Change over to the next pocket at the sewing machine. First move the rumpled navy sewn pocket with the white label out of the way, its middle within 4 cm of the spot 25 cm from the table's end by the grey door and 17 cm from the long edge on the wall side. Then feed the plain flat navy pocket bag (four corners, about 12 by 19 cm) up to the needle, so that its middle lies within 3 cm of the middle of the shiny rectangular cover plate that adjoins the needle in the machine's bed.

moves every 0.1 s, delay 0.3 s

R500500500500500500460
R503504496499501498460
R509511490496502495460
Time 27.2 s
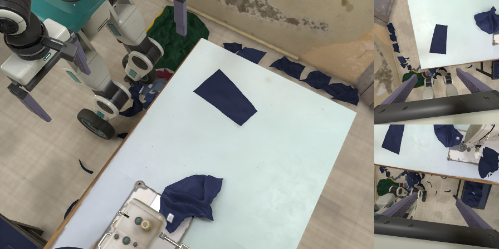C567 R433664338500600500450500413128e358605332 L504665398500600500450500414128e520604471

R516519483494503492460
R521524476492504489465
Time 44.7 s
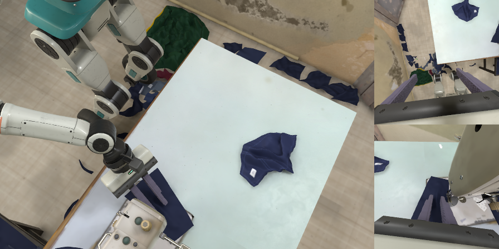C567 R483723286544579457430501429024e384642323 L519642424500600500450500414128e523594497

R496470525500500501540
R494469533500500501540
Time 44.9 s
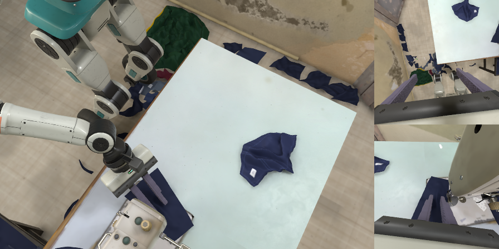C567 R483722287544579457430501429024e384642323 L519642424500600500450500414128e523594497

R494471538500500500540
R494474537500500500540
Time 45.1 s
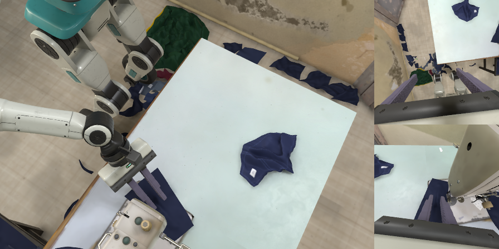C567 R483716290544579457430501429024e381640323 L519642424500600500450500414128e523594497

R494477533500500500540
R496483526500500500540
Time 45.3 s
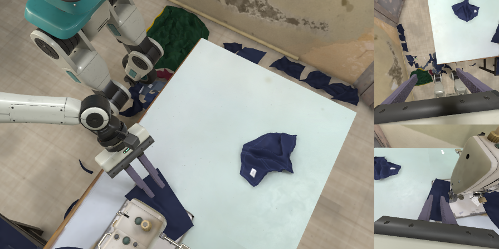C567 R481709297544579457430500429025e379637323 L519642424500600500450500414128e523594497

R497488518500500500540
R499494509501500501522
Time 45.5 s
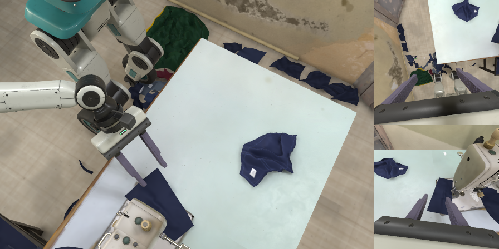C567 R480703305544579457430500429065e377636323 L519642424500600500450500414128e523594497

hold
hold
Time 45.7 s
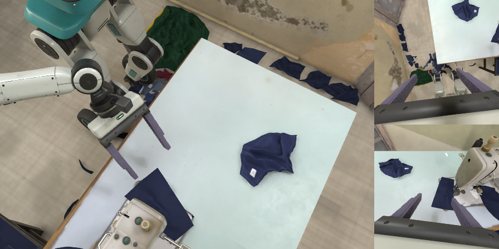C567 R479699311544578456430500429106e376635323 L519642424500600500450500414128e523594497

hold
hold
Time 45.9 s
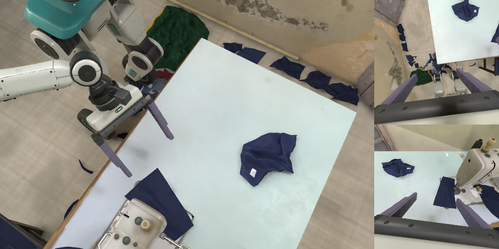C567 R478697314544579457430500429128e377635323 L519642424500600500450500414128e523594497

hold
hold
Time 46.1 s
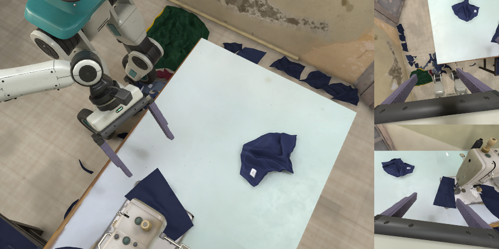C567 R478697313544579457430500429128e377635323 L519642424500600500450500414128e523594497

hold
hold
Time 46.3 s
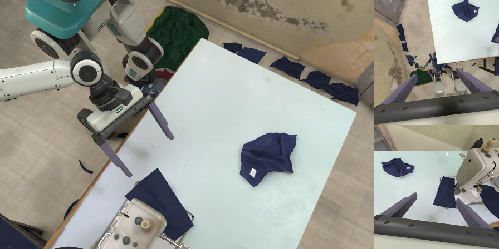C567 R478697313544579457430500429128e377635323 L519642424500600500450500414128e523594497

hold
hold
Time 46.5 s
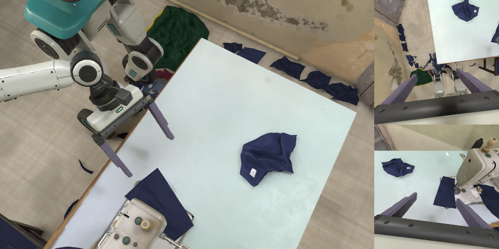C567 R478697313544579457430500429128e377635323 L519642424500600500450500414128e523594497

hold
hold
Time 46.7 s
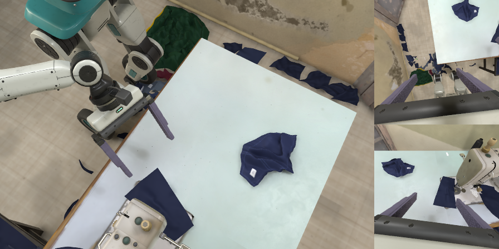C567 R478697313544579457430500429128e377635323 L519642424500600500450500414128e523594497

done
